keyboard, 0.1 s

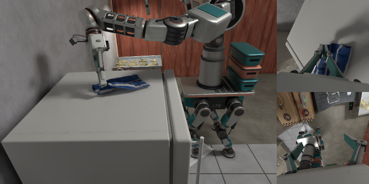R 69 191 1653, 15 99 -1, 6 0 100, 144. L -166 322 711, 13 86 -50, -43 50 75, 2. Camera 1238, -3 47 88, 100 7 0

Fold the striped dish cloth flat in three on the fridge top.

L> a6 r1 w10 k2 l1 z3
